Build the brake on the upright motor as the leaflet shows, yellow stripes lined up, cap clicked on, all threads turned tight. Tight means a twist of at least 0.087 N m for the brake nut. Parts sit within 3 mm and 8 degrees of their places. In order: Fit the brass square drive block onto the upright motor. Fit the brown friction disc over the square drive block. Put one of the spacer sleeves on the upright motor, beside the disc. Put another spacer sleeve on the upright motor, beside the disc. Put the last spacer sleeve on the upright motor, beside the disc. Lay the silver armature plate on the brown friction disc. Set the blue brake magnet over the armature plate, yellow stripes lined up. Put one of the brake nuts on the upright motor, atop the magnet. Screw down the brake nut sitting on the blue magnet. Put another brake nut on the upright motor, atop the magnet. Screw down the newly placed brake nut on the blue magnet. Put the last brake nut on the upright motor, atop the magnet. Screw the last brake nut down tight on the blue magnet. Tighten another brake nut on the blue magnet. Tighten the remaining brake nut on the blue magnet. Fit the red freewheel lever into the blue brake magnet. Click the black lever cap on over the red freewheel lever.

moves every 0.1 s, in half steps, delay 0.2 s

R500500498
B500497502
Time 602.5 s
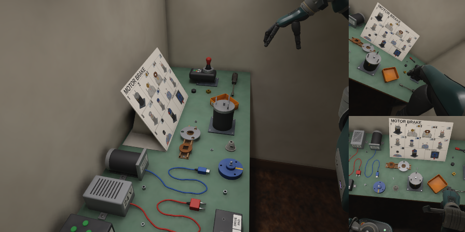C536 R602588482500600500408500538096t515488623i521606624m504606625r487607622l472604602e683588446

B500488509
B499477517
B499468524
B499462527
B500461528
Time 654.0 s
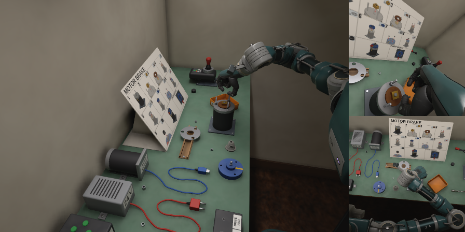C536 R546629461499600503445497584011t518528606i518565608m506543573r490542563l479539558e617606492

R426510417497520505500r500499501
R421510413497522505500
R421516411497524505500r500499501e391442438
R421516411497524507500e399426425
R421518411497522507500e408430416
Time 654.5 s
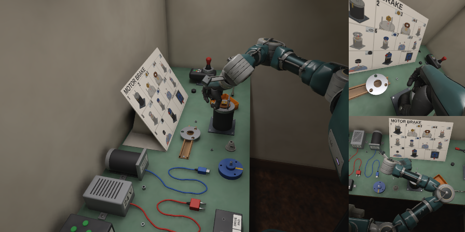C536 R526631442496600500461498592011t518528606i518565607m506543574r490541565l479539560e587595483

R421520413497522507500e416432406
R421522413497522507500e424434395
R421524413497522509500e430460390
R421526413497522509500e432498391
R421528413497522509500e436526393
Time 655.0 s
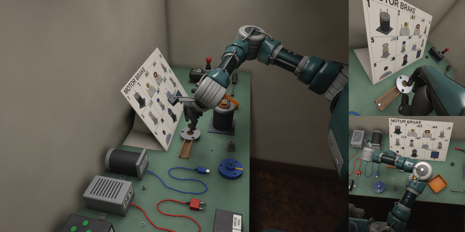C536 R507636422491600500480498598011t518528606i518565607m506543574r490540566l479539560e562576459

R423532413497522509500e444540389
R426536415497520507500e451550384
R428538418499514506500e462564389
R433540426e471580395
R443542436500502502500e485584405
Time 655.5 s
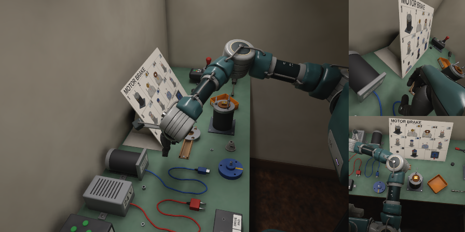C536 R483644397484599500502500600011t518528606i518565607m506543574r490540566l479539560e546581430

R453544447
R465546461e501558419
R476546474
R488542488
R495534495
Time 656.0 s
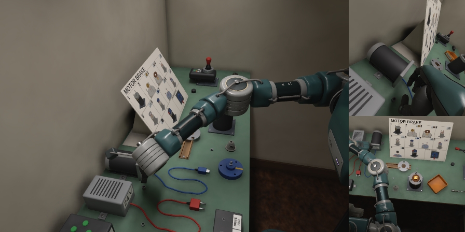C536 R468656382483599501506500600011t518528606i518565607m506543574r490540566l479539560e542599404

R502522500
hold
hold
hold
hold
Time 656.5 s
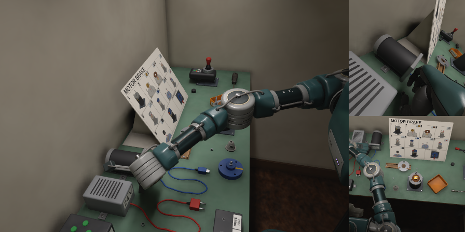C536 R466663380483599501505500600011t518528606i518565607m506543574r490540566l479539560e543604398

hold
hold
R503500504
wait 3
R504508497
R502516500498500500500
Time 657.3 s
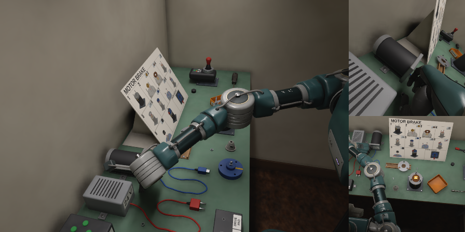C536 R466663380483599501505500600011t518528606i518565607m506543574r490540566l479539560e543604399

R502522500
R502522502e503524493
R502520500
R502516500
R502510500
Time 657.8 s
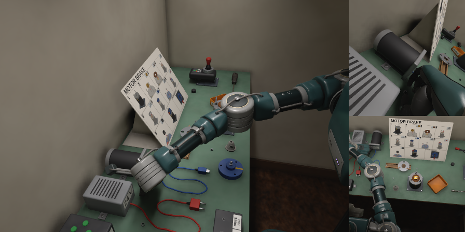C536 R466668380483599500505501600011t518528606i518565607m506543574r490540566l479539560e543608398

R504508499t500503500i500498500
Rt500505500i500495500
R502502500
Ri501495500
Ri501495500
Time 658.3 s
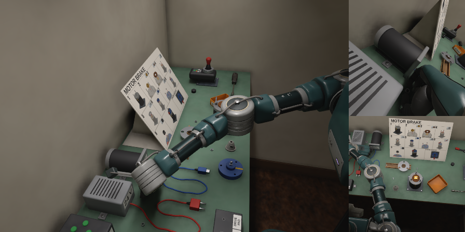C536 R466671380483599500505501600008t518531606i518564608m506543574r490540566l479539560e543610397

Rt500501500i501495500
Rt500502500i500495500
Rt500499499i500499499
Rt500502498i500498498m500500498r500501498l500500498
Rm500500497r500500497l501500497
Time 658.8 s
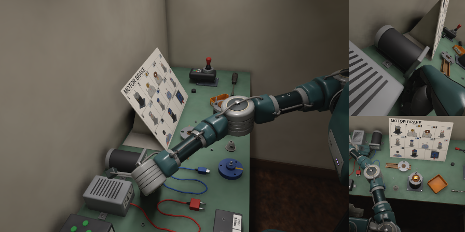C536 R466671380483599500505501600002t518533607i519557608m506543574r490540566l479539560e543610397

Rt500503499i500497499m500500497
Rm500500497r500500497l501501497
Rm500500497r500500497
Rm500500497l500501498
Rt500502499m500500497r500501498l500501498
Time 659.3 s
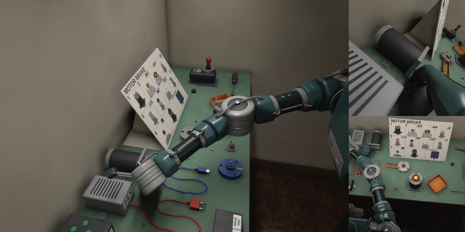C536 R466671380483599500505501600001t518534606i518557608m506543570r490540562l479539556e543610397

R504496501
R504482501
R504464501
R511446508
R523434519
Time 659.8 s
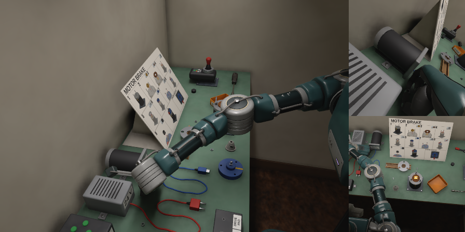C536 R466669380483599500505501600001t518534606i518557608m506543567r490541560l479541554e543609398

R541428538
R557428552500496500500e499460609
R564438559500476500500e511452630
R566450558502456498500
R564462557502432498500e543446641
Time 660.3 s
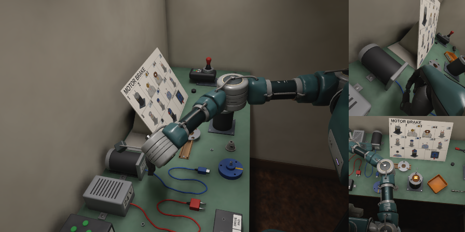C536 R475651388482598500502501600001t518534606i518557608m506543567r490541560l479541554e542601417

R559468551502410498500e562450648
R559472549501396496500
R558472547502390498500
R556474548502390500500
R556474546502392500500
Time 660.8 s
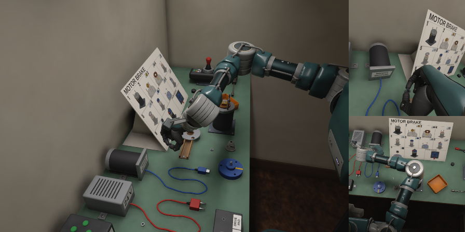C536 R491642402487599489434500575001t518534606i518557608m506543567r490541560l479541554e555589454

R551478542502398500500
R544480537500408500500e602490569
R540484536500418500500e584474545
R538484534500422500500
R536486535500422500500
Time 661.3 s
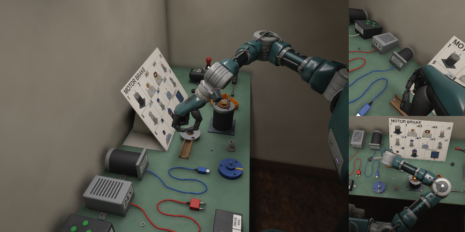C536 R504636414500599485400499495001t518534606i518557608m506543567r490541560l479541554e584589482

R536486535498422502500
R540488536500418500500
R542488536500414500500
R546488537500406500500e494516499
R551488542500398500500e481512493
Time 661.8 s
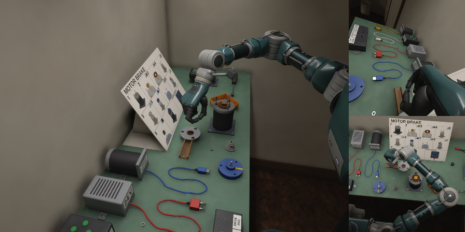C536 R515633424509599488428498430001t518534606i518557608m506543567r490541560l479541554e597591488

R556486546500392500500e468510487
R558488545500390500500t500502500i501496498m500501500r500501499e459504482
R558490545500388500500e461498482
R558490547500388498500e463500482
R553492542500398498500e473494486
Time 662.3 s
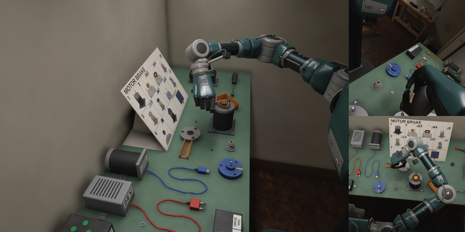C536 R529630436513599498513496401001t518534606i519557608m506544566r490542560l479541554e592594486

R544494535502414498500e482474489
R540494532504424497500e494430489
R540498532504424497500e504400485
R544502535502418498500e511396482
R542510532500424498500e512422484
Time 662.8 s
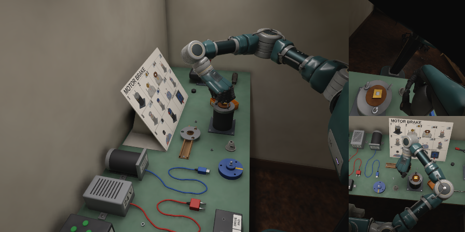C536 R540628446511599506577495436002t517534607i519557608m506544566r490542559l479541554e587587483

R530518524500440498500e507462491
R516518512502462498500
hold
hold
R502498498500500500500
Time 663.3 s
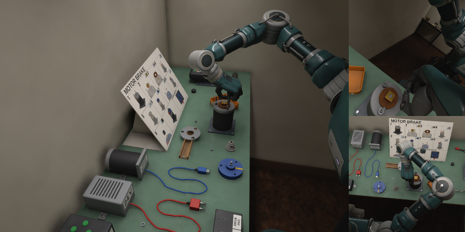C536 R548632453507599512599495490002t517534607i519557608m506544566r490542559l479541554e590571480

hold
hold
R499498494494500503500
R500498490489500506500
R501498492
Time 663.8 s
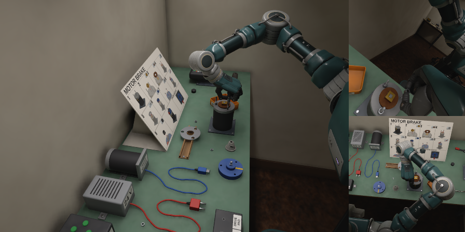C536 R548632453507599511599495490002t517534607i519557608m506544566r490542559l479541554e590571480

hold
hold
hold
hold
R501500496
R501500494
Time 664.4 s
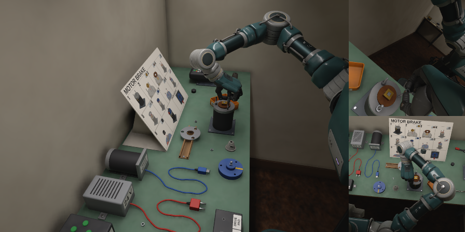C536 R548632452504600506599496490002t517534607i519557608m506544566r490542559l479541554e591572481

hold
hold
hold
R502500500500500498500
R502502500
hold
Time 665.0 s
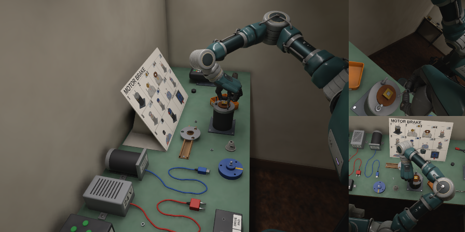C536 R548632452504600507599496490002t517534607i519557608m506544566r490542559l479541554e591572481

R502504498
R502506498
R502506498498502500500
R502504498
R502504498500500500500
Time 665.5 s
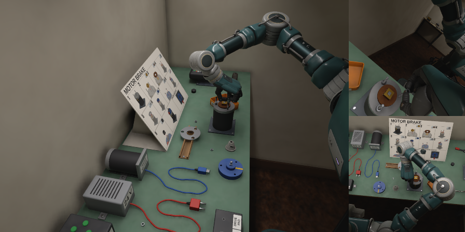C536 R548633452505600506599495490002t517534607i519557608m506544566r490542559l479541554e590572481

hold
hold
hold
R502510498
R502520498
R502524498
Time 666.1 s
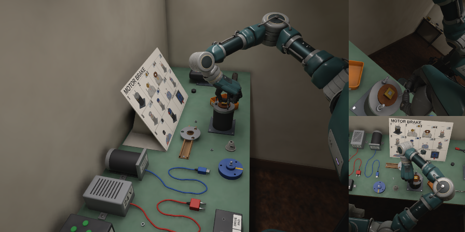C536 R548634452505600506599495490002t517534607i519557608m506544566r490542559l479541554e590573481

R502524498e496502499
R502524498e496504499
R501520496
R501516496
R502508498t501502499i500498499
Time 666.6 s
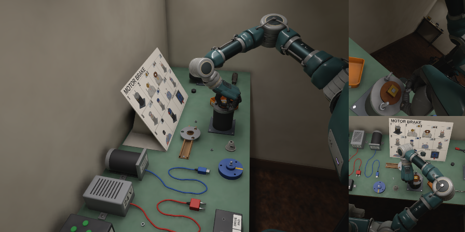C536 R548640452505600506599495490002t517534607i519557608m506544566r490542559l479541554e589574481

Rt500501500i500499500
Rt500499500i500501500
Rt500498500i500501500
Rt500497500i500502499
Rt500497501i500503500
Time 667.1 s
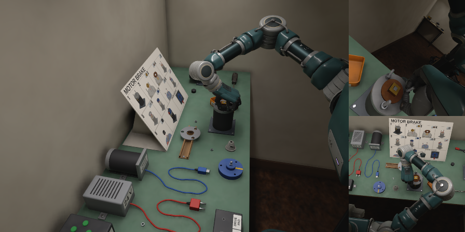C536 R548642452505600506599495490002t518533607i519557608m506544566r490542559l479541554e589576481

Rt500496500i500504500
hold
hold
hold
R502496498
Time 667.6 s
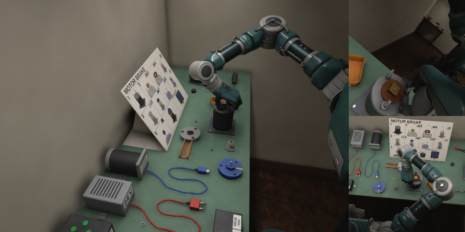C536 R548642452505600506599495490009t517528607i519561608m506544567r490542559l479541554e589576481

R502480498
R502460498
R502444498t500502500i499502500m500499503r500500502l500500502
R502436498m500499505l500500503e510472496
R502438498m500500506e509460491
